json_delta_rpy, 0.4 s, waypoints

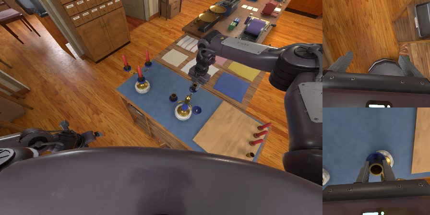R 595 -163 974, 0 -1 -100, -67 -75 1, 29. L 233 394 922, 25 18 -95, 57 -82 -1, 110. Base. Camera 121 7 1538, 48 4 -88, 8 -100 0

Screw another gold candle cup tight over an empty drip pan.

{"right": {"position": {"x": -1.0, "y": 0.6, "z": 0.3}, "rotation": {"roll": -0.1, "pitch": -0.1, "yaw": -38.3}, "grip": 0.01}, "left": {"position": {"x": 0.1, "y": 0.0, "z": -0.1}, "rotation": {"roll": -0.2, "pitch": 0.2, "yaw": -0.6}}}
